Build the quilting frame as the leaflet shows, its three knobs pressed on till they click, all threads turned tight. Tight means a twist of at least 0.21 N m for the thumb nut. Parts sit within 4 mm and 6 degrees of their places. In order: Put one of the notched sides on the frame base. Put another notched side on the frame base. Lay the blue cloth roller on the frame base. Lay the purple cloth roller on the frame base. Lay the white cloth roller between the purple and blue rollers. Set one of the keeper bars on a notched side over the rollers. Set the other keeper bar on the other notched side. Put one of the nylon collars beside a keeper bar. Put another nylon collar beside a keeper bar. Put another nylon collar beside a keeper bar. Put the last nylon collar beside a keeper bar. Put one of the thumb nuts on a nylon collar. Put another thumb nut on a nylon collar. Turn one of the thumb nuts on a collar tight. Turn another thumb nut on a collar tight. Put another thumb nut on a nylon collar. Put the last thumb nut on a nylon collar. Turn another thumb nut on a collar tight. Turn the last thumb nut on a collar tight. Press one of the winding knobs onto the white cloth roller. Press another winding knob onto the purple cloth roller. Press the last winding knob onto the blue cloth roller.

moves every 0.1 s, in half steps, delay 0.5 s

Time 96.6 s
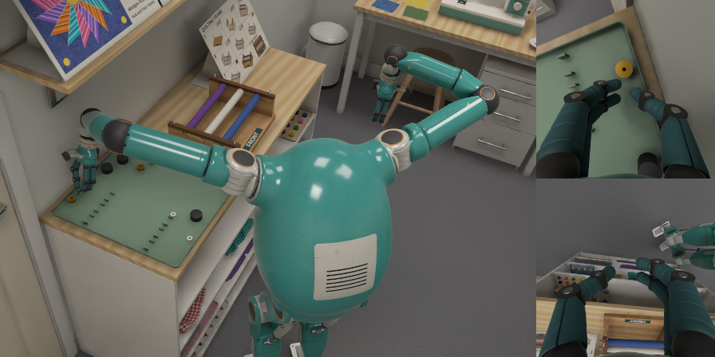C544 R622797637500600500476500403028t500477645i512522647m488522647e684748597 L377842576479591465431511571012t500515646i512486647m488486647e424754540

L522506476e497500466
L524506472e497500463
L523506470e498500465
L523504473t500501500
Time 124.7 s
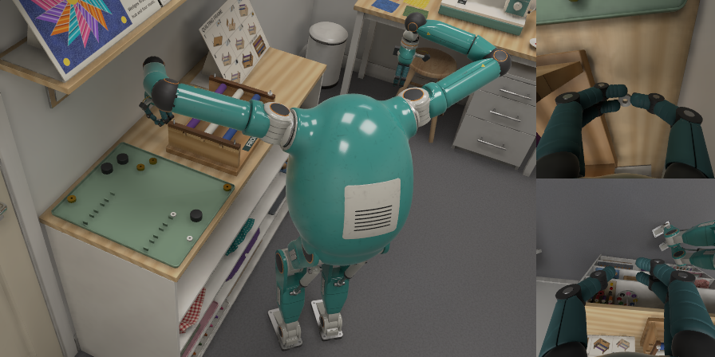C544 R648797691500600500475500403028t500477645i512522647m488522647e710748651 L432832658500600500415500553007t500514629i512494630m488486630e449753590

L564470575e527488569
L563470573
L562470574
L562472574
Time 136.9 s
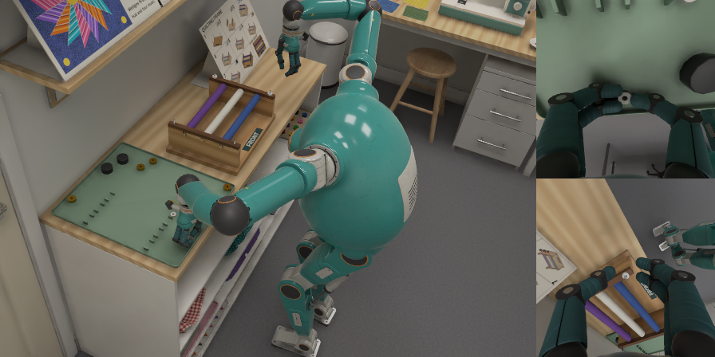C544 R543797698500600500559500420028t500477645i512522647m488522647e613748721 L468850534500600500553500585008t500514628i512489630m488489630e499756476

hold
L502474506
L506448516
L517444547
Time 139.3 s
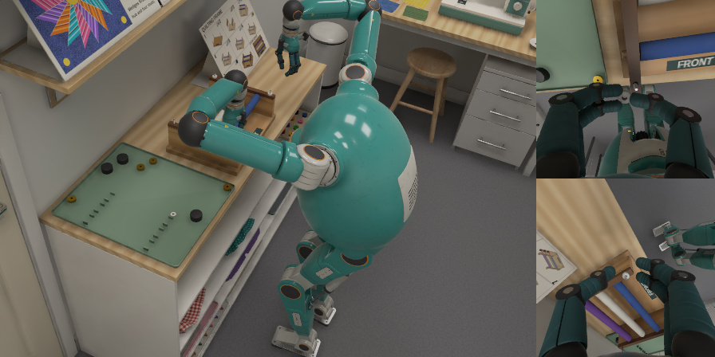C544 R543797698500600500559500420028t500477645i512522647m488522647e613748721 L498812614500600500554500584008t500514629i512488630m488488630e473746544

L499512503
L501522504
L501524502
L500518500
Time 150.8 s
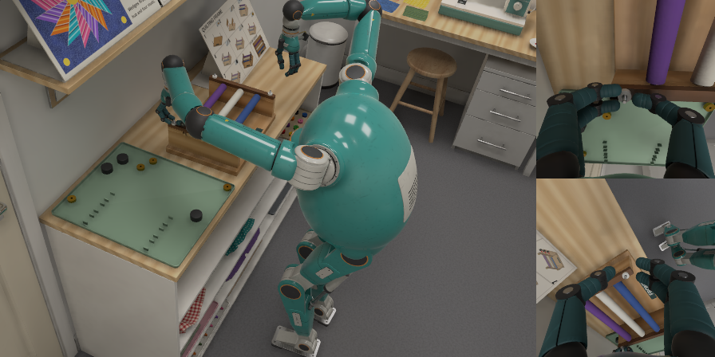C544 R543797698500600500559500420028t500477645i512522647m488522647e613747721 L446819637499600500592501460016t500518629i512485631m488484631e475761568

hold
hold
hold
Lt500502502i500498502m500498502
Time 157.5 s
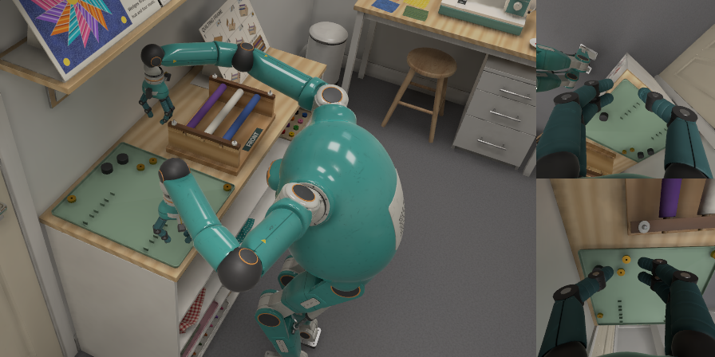C544 R432807625500600500592500461033t500474645i512525647m488525647e500759647 L465797488500600500403500475034t500526646i512475647m488475647e506746425

hold
hold
hold
hold
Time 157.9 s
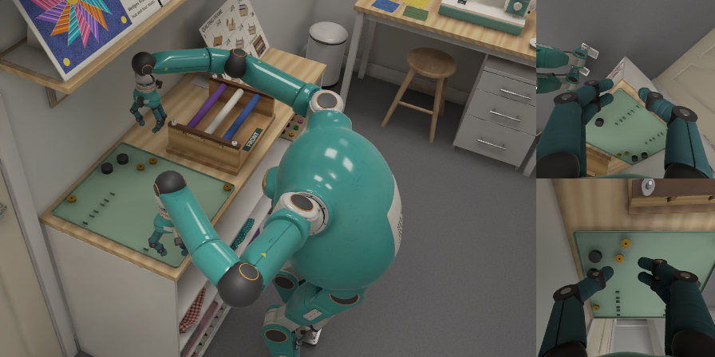C544 R428807617501600500593500463033t500474645i512525647m488525647e497759642 L463797481500600500404500473034t500526646i512475647m488475647e506746420

hold
hold
R501522502
R501548502
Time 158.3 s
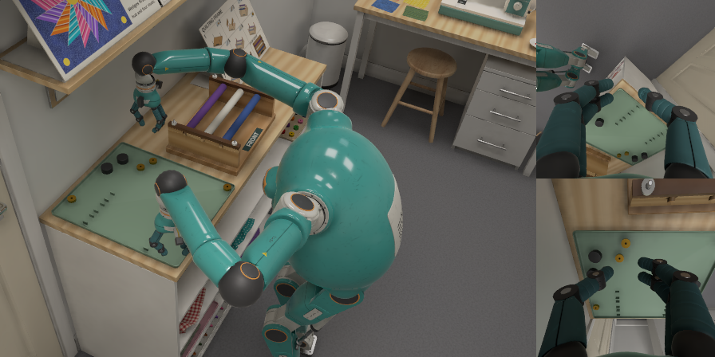C544 R428807617500600500593500463033t500474645i512525647m488525647e497759642 L464796481500600500404500473034t500526646i512475647m488475647e506746420

R501570504
R502582506
R503590505
R503586505
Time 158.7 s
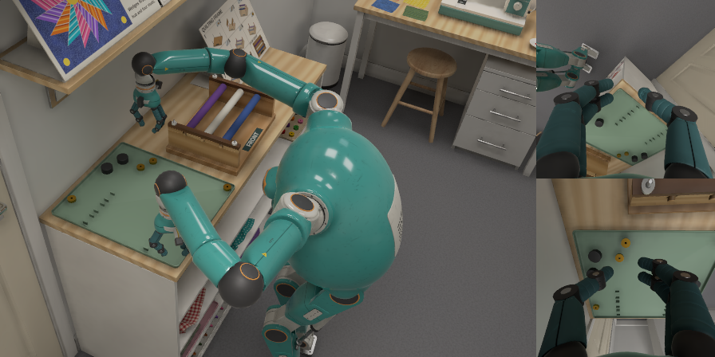C544 R429808617500600500593500463033t500474645i512525647m488525647e497760642 L464796481500600500404500473034t500526646i512475647m488475647e506746420

R502570503
R501550502500502500500
R500526500
hold
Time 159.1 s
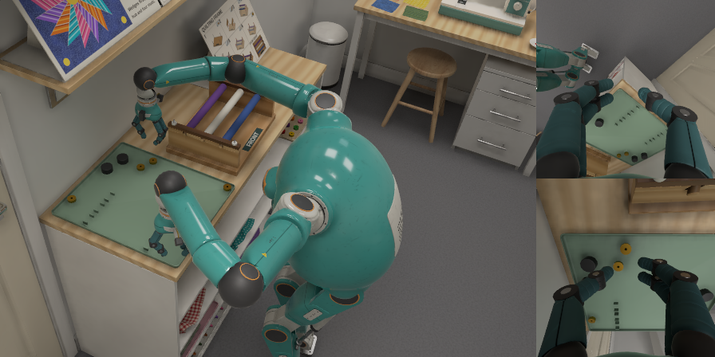C544 R429826618501600500593500463033t500474645i512525647m488525647e498768645 L464796481500600500404500473034t500526646i512475647m488475647e506746420

hold
R500514500498500501500
R500530500
R499534503
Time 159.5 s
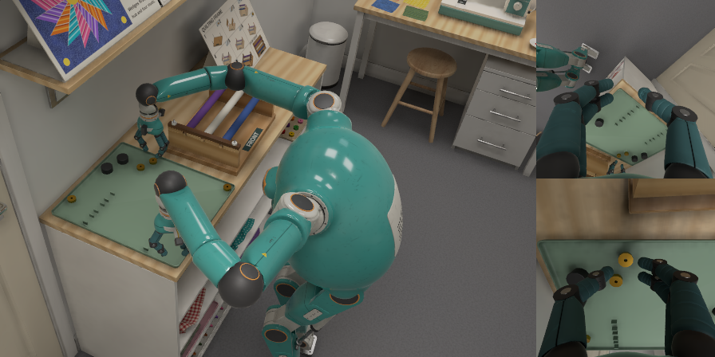C544 R429837619501600500593499462033t500474645i512525647m488525647e498774645 L464796481500600500404500473034t500526646i512475647m488475647e506746420

R498530501501500502500
R500528500
R502528499
R500516500
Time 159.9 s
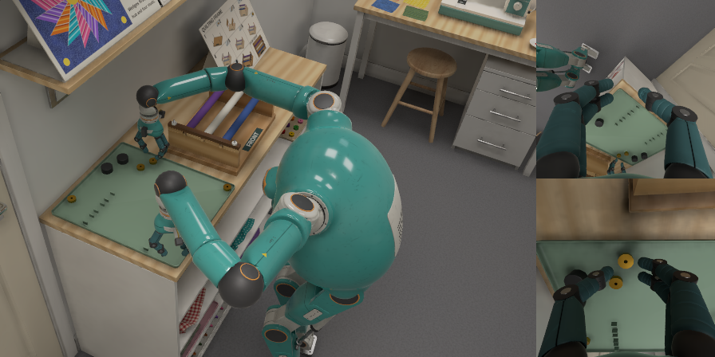C544 R429840619500600500593500462033t500474645i512525647m488525647e498776646 L464796481500600500404500473034t500526646i512475647m488475647e506746420

hold
hold
hold
Rt500504500i500495500m500494500
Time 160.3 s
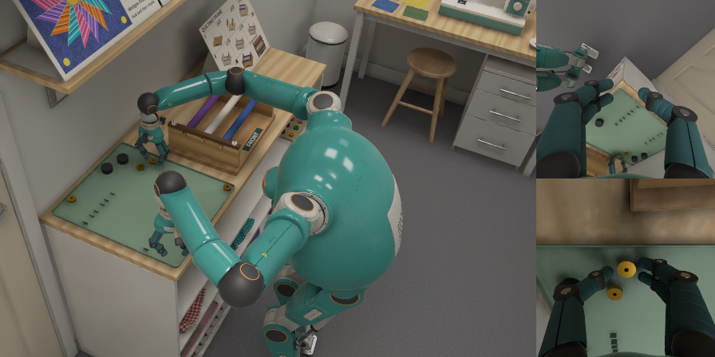C544 R429847619500600500593500462033t500474645i512525647m488525647e498779645 L464796481500600500404500473034t500526646i512475647m488475647e506746420

hold
Rt500504500i500495500
Rt500504500i500495500m500494500
Rt500504500i500495500m500494500
Rt500504500i500495500
Rt500499500i500495500m500500499
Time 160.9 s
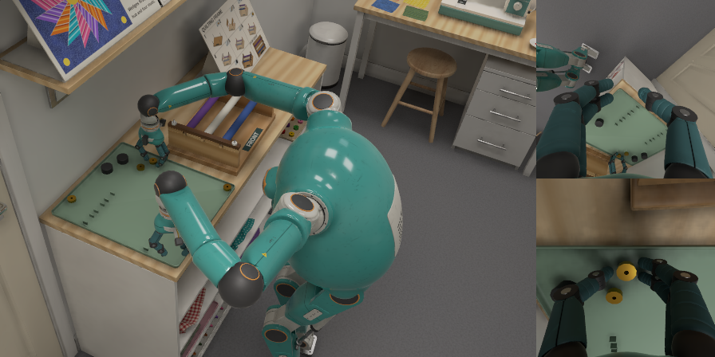C544 R429847619500600500593500462030t500476645i512523647m488523647e498779645 L464796481500600500404500473034t500526646i512475647m488475647e506746420

Rt500501500i500499500m500497499
Rt500506498i500497499m500494498
Rt500511496i500494497m500491497
hold
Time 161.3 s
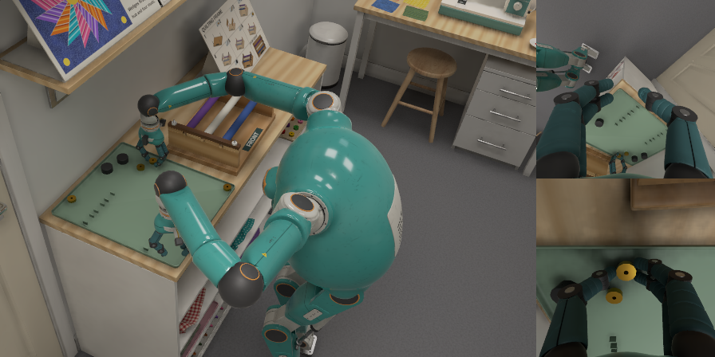C544 R429847619500600500593500462021t500480645i512517647m488518647e498779645 L464796481500600500404500473034t500526646i512475647m488475647e506746420

hold
R499486498i500494498m500491497 L491510497
R499458498 L473526492
R503428501t500510497 L451546485500498500500
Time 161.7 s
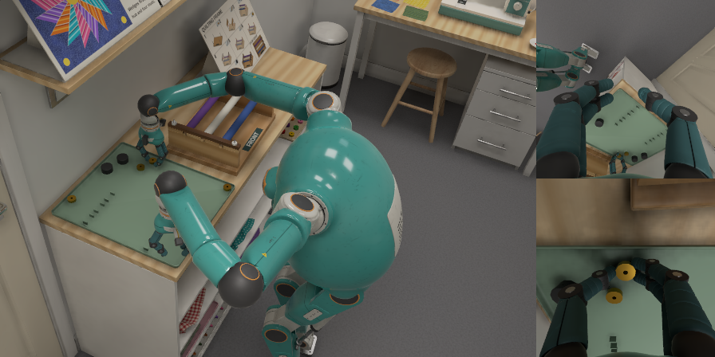C544 R429847619500600500593500462020t500480646i512516647m488517647e498779645 L464796481500600500404500473034t500526646i512475647m488475647e506746420

R507406503 L436560480
R522402507499504498500i500493498m500490497 L431568479500498500500
R543406514499506498500 L427570477
R564424524500508500500t500511496i500492497 L425570478499498503500
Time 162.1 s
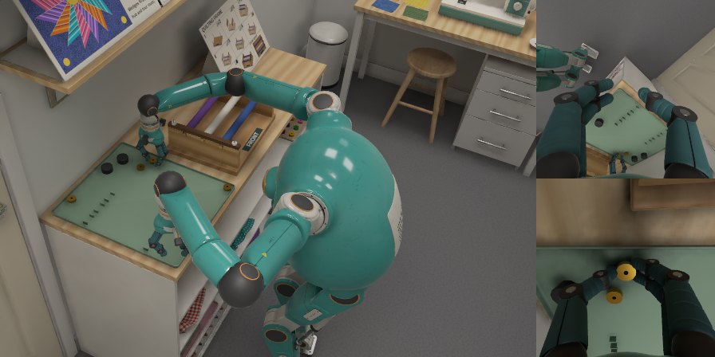C544 R429845619500600500593500462018t500481645i512515646m488517647e498777646 L462798481500600500404500473034t500526646i512475647m488475647e505746421

R580444530500512500500t500513495m500489496 L428568478499498503500
R593460534499514498500i500492497 L428570478501498502500
R598470535501514497500 L427570477499498503500
R601474536501514497500 L433562480499498503500e460516529
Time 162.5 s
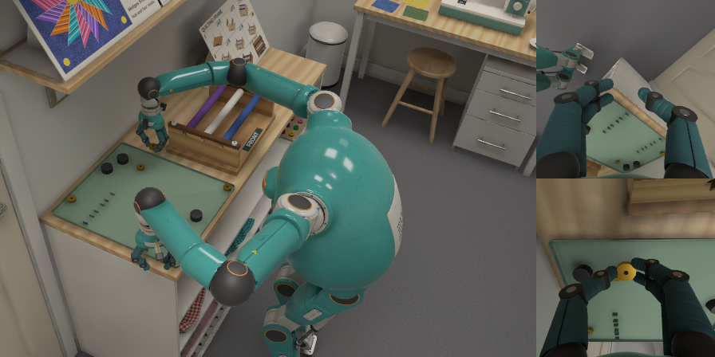C544 R433825620499600500592500461018t500481645i512515646m488517647e502767651 L448811476501600500404501472034t500526646i512475647m488475647e499749423

R601474536499514498500 L449548486
R599472537499514498500 L468528492499498503500
R601474536498514497500 L487512494
R601474536498514497500
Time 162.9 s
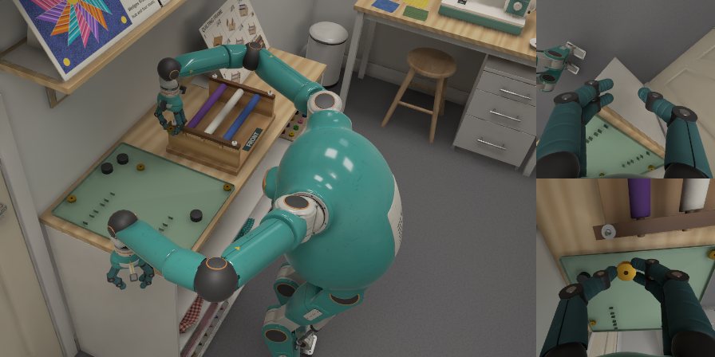C544 R450813626499600500588501453018t500481645i512515646m488517647e516761666 L432826471501600500405501470034t500526646i512475647m488475647e489753428

R599474537499516498500 L500500500500500500500
R599472537499516498500
R598472535499514498500
R588476530501512497500
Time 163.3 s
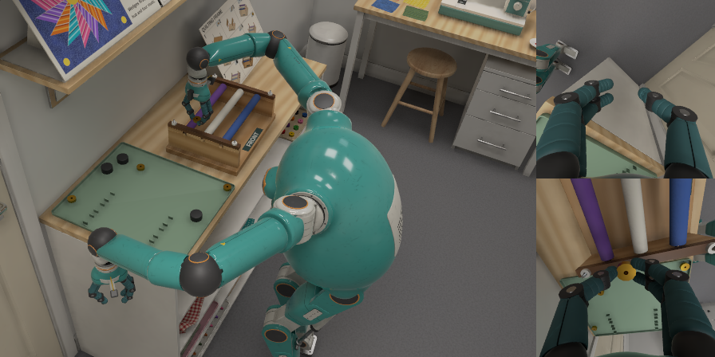C544 R472807634499600500583501444018t500481645i512515646m488517647e536757677 L423835468500600500405500469034t500526646i512475647m488475647e484755432

R567482525501510497500
R541490514499506498500
R516496506
hold
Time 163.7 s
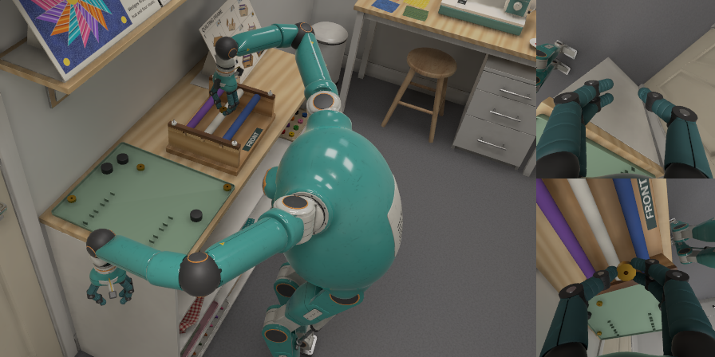C544 R494801642499600500576501435018t500481645i512515646m488517647e560751682 L423835468500600500405500469034t500526646i512475647m488475647e484755432

hold
hold
B500500498
B500500490
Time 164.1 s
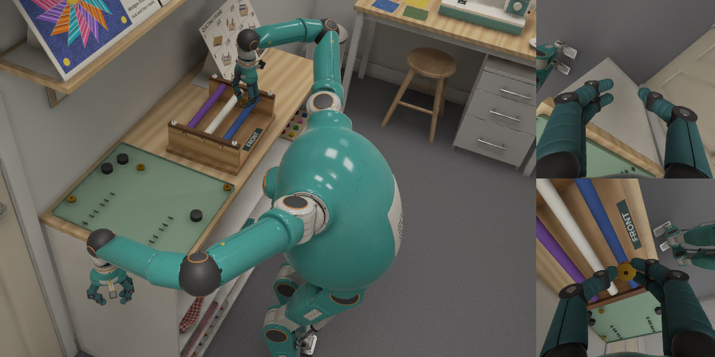C544 R506798647499600500572501430018t500481645i512515646m488517647e572748681 L423835468500600500405500469034t500526646i512475647m488475647e484755432

B500500480
B500500469
B500499459
B500499450
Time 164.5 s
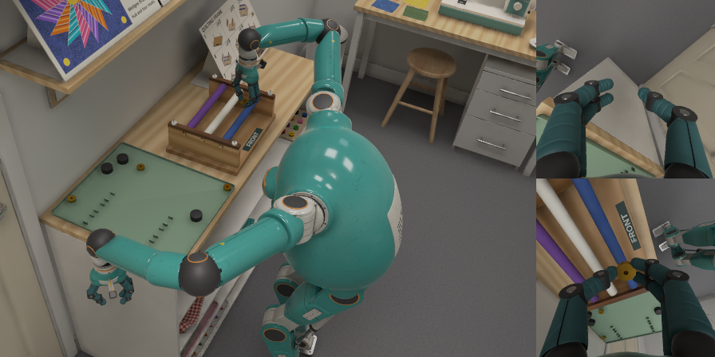C544 R506798647500600500572500430018t500481645i512515646m488517647e572748681 L423835468500600500405500469034t500526646i512475647m488475647e484755432

B500500442
B500500435
B500500430
B501500426
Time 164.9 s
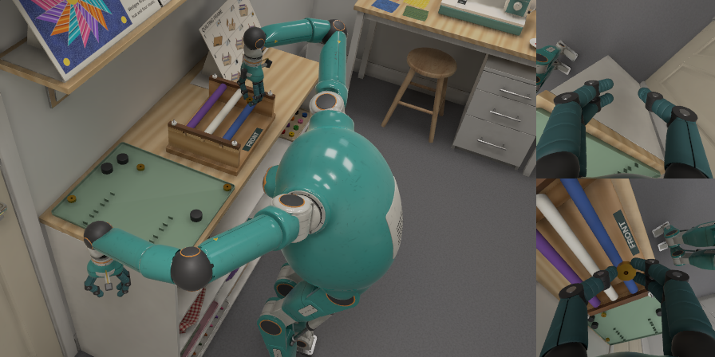C544 R514798651500600500567500425018t500481645i512515646m488517647e584748680 L418835479500600500403500475034t500526646i512475647m488475647e475755440

B501499422
B500499420
B500500420
R502498499 L502498499 B500500422
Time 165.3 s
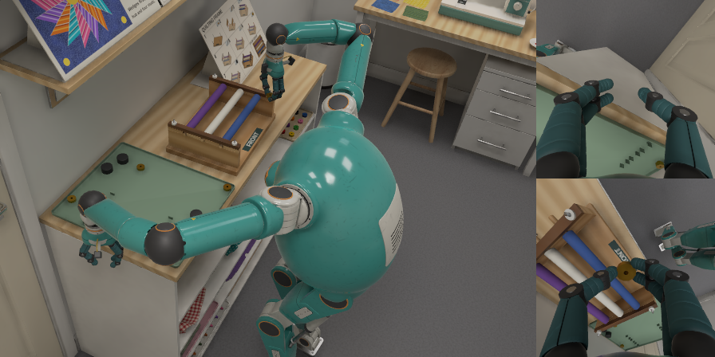C544 R534798659500600500552500415018t500481645i512515646m488517647e610748675 L409835508500600500400500493034t500526646i512475647m488475647e457755460

B500499426
B500499430
B500500436
B500500442
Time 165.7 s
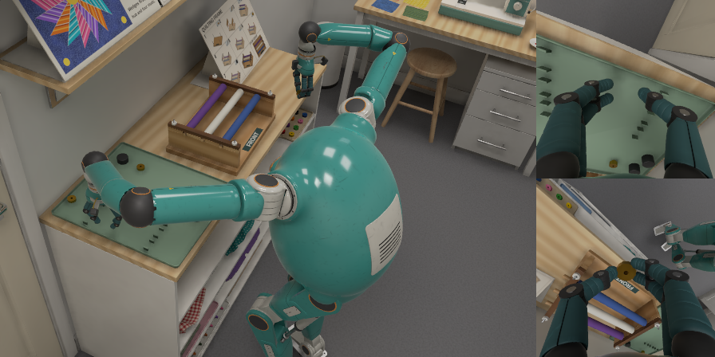C544 R563798665500600500530500405018t500481645i512515646m488517647e641748662 L405835547500600500402500517034t500526646i512475647m488475647e440755490

B500500450
B500500459
B500500469
B501500480
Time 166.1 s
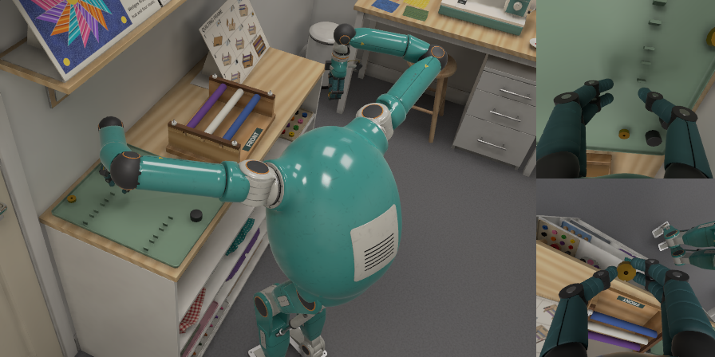C544 R590798664500600500509500400018t500481645i512515646m488517647e664748644 L410835583500600500408500538034t500526646i512475647m488475647e432755519

B501500491
hold
hold
hold
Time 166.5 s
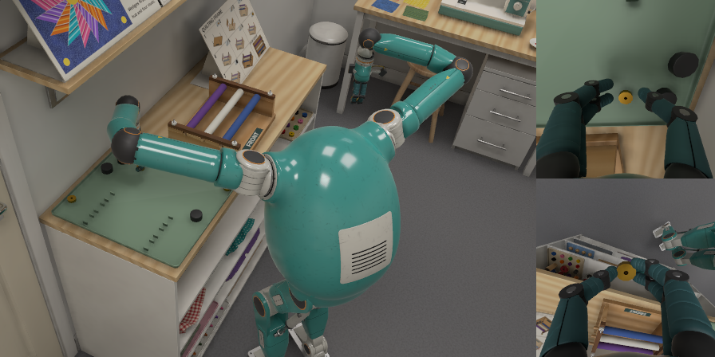C544 R607798659500600500494500400018t500481645i512515646m488517647e677748631 L417835606500600500414500551034t500526646i512475647m488475647e430755537

hold
R500500500
hold
hold
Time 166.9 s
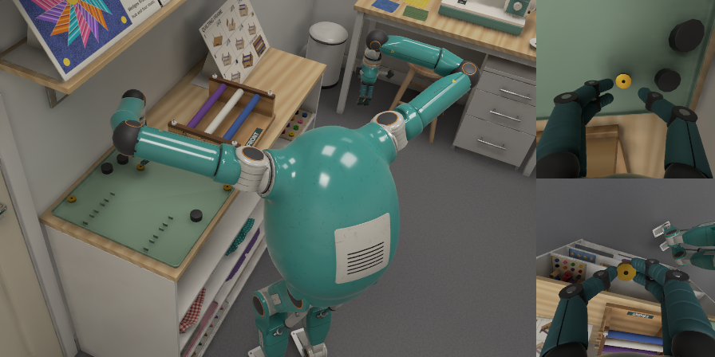C544 R610798659500600500492500400018t500481645i512515646m488517647e678748630 L419835610500600500415500553034t500526646i512475647m488475647e430755539

L502514499
L501528497
L501534497
L500532500
L502530499
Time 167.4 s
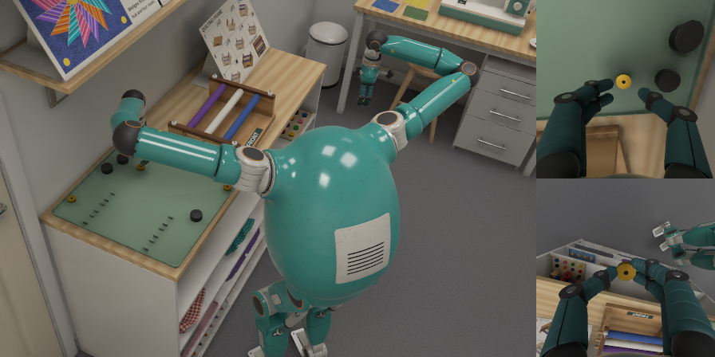C544 R610798658500600500492500400018t500481645i512515646m488517647e678748630 L419835610500600500415500553034t500526646i512475647m488475647e430755539

L502528499
L500516500
hold
L500502500
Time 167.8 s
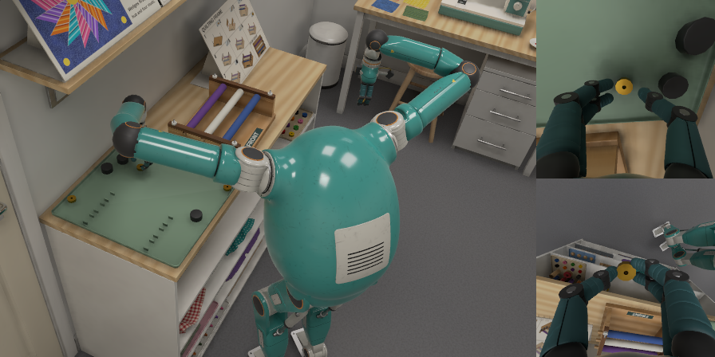C544 R610798658500600500492500400018t500481645i512515646m488517647e678748630 L419842609500600500415500553034t500526646i512475647m488475647e430757540

hold
Lt500495500i500505500m500505500
Lt500494500i500506500m500506500
hold
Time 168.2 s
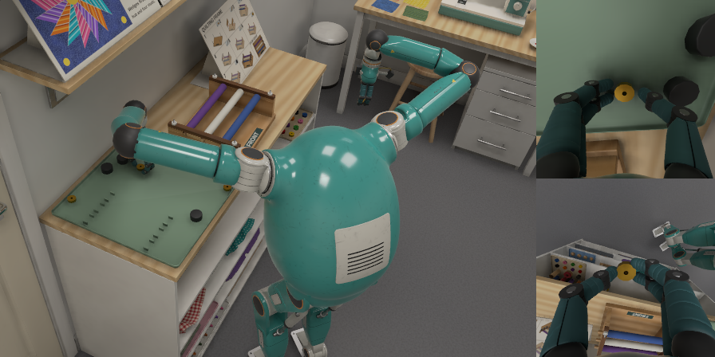C544 R610798658500600500492500400018t500481645i512515646m488517647e678748630 L419845609500600500415500553034t500526646i512475647m488475647e430759541

Lt500494500i500506500m500506500
Lt500494500i500506500m500506500
Lt500494500i500506500m500506500
Lt500498499i500502499m500501499
Lt500494497i500505498m500504498
Lt500489495i500509496m500508496
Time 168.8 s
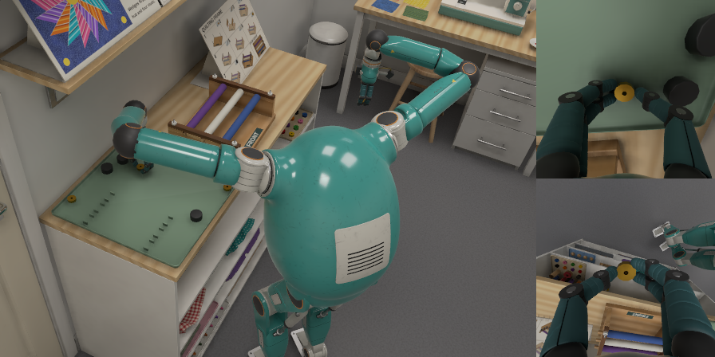C544 R610798658500600500492500400018t500481645i512515646m488517647e678748630 L419845609500600500415500553023t500521646i512481647m488481647e430759541

Lt500485494i500511496m500511496
R498500501500498500500 L500496500i500511496
R489500505500484500500 L500472500500498500500
R477502508500466500500 L502444503500494500500t500487495
R467504512500448500500 L511430512500480500500
